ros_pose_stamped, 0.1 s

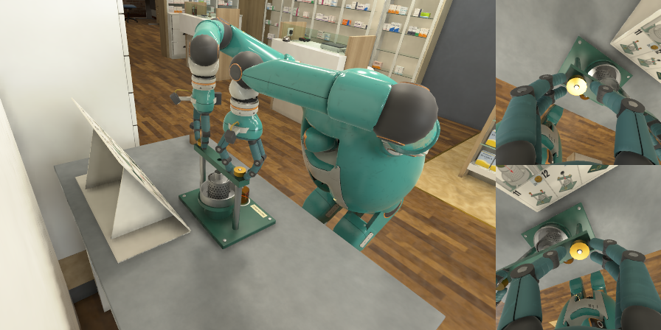R 510 -73 207, 1 0 -100, -21 -98 -1, 35, tips 0 -27 145, 12 25 147, -12 26 146. L 480 96 204, 0 0 -100, 64 -77 0, 35, tips 0 26 146, 12 -26 147, -12 -25 147. Base. Camera 772 640 590, -43 -74 -52, -89 46 8
right_pose: {position: {x: 0.5100, y: -0.0728, z: 0.2072}, orientation: {x: -0.994, y: 0.106, z: -0.006, w: 0.003}}
right_gripper: {position: 0.0351}
right_thumb: {thumb_x: 0.0000, thumb_y: -0.0269, thumb_z: 0.1451}
right_index: {index_x: 0.0115, index_y: 0.0249, index_z: 0.1466}
right_middle: {middle_x: -0.0115, middle_y: 0.0257, middle_z: 0.1462}
left_pose: {position: {x: 0.4799, y: 0.0964, z: 0.2041}, orientation: {x: 0.941, y: 0.338, z: 0.000, w: 0.002}}
left_gripper: {position: 0.0349}
left_thumb: {thumb_x: 0.0000, thumb_y: 0.0263, thumb_z: 0.1458}
left_index: {index_x: 0.0115, index_y: -0.0259, index_z: 0.1465}
left_middle: {middle_x: -0.0115, middle_y: -0.0255, middle_z: 0.1465}
base: {forward: 0.0000, left: 0.0000, turn_left: 0.000}

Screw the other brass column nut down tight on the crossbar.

right_pose: {position: {x: 0.5095, y: -0.0733, z: 0.2073}, orientation: {x: -0.990, y: -0.138, z: -0.005, w: 0.002}}
right_gripper: {position: 0.0349}
right_thumb: {thumb_x: 0.0000, thumb_y: -0.0263, thumb_z: 0.1450}
right_index: {index_x: 0.0115, index_y: 0.0256, index_z: 0.1465}
right_middle: {middle_x: -0.0115, middle_y: 0.0253, middle_z: 0.1461}
left_pose: {position: {x: 0.4802, y: 0.0975, z: 0.2048}, orientation: {x: 0.832, y: 0.555, z: 0.001, w: 0.002}}
left_gripper: {position: 0.0353}
left_thumb: {thumb_x: 0.0000, thumb_y: 0.0263, thumb_z: 0.1459}
left_index: {index_x: 0.0115, index_y: -0.0266, index_z: 0.1464}
left_middle: {middle_x: -0.0115, middle_y: -0.0253, middle_z: 0.1465}
base: {forward: 0.0001, left: -0.0001, turn_left: 0.000}
